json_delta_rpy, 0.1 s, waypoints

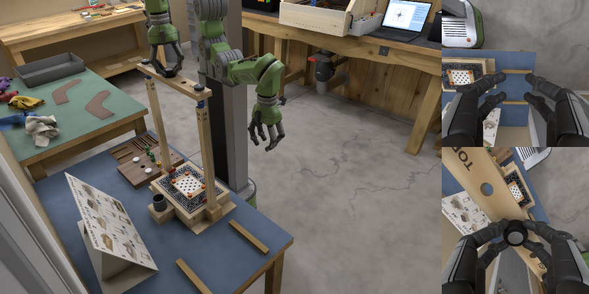R 369 309 1265, 4 9 -100, -86 50 1, 21, tips 21 -17 145, 18 20 146, -18 19 146, -18 -19 146. L 241 632 1060, 0 0 -100, 0 100 0, 30, tips 18 23 147, 18 -23 147, -18 -23 147, -18 23 146. Base. Camera 872 1175 1663, -50 -62 -60, -75 66 -6

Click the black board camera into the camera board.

{"right": {"position": {"x": 0.1, "y": -0.2, "z": 2.1}, "rotation": {"roll": 0.5, "pitch": -0.5, "yaw": 0.0}, "grip": 0.19, "thumb": {"thumb_x": -1.0, "thumb_y": -2.7, "thumb_z": -0.9}, "index": {"index_x": 0.0, "index_y": 1.9, "index_z": -0.9}, "middle": {"middle_x": 0.0, "middle_y": 2.0, "middle_z": -0.9}, "ring": {"ring_x": 0.0, "ring_y": -1.0, "ring_z": -1.0}}, "left": {"position": {"x": 0.3, "y": -0.2, "z": -0.3}, "thumb": {"thumb_x": 0.0, "thumb_y": -0.3, "thumb_z": -0.2}, "index": {"index_x": 0.0, "index_y": 0.5, "index_z": -0.1}, "middle": {"middle_x": 0.0, "middle_y": -0.1, "middle_z": 0.0}, "ring": {"ring_x": 0.0, "ring_y": 0.1, "ring_z": -0.1}}, "base": {"forward": 0.5, "left": -0.6, "turn_left": 0.0}}
